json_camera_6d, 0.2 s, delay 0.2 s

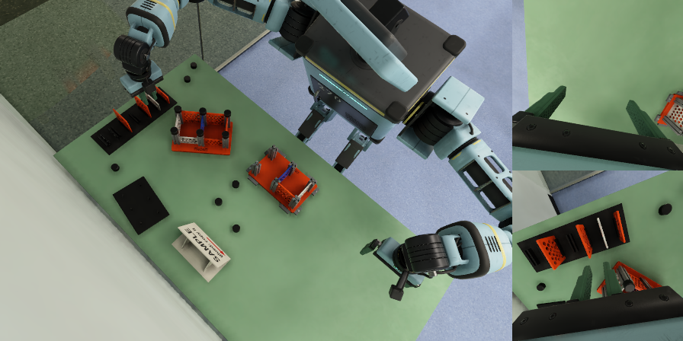R -343 -233 1067, -8 39 92, 75 -59 31, 22. L 335 254 877, -8 40 91, -74 -64 21, 110. Base. Camera 1028, 8 -40 -91
{"right": {"position": [-0.343, -0.233, 1.067], "rotation": [-0.660, -0.709, 0.249, 0.747, -0.585, 0.315], "gripper": 0.022}, "left": {"position": [0.335, 0.254, 0.877], "rotation": [-0.672, 0.656, -0.345, -0.736, -0.642, 0.213], "gripper": 0.110}, "base": [0.000, 0.000, 0.000]}

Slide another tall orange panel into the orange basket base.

{"right": {"position": [-0.387, -0.247, 1.088], "rotation": [-0.728, -0.653, 0.209, 0.681, -0.651, 0.336], "gripper": 0.022}, "left": {"position": [0.335, 0.255, 0.877], "rotation": [-0.672, 0.656, -0.345, -0.736, -0.642, 0.213], "gripper": 0.110}, "base": [0.000, 0.000, 0.000]}
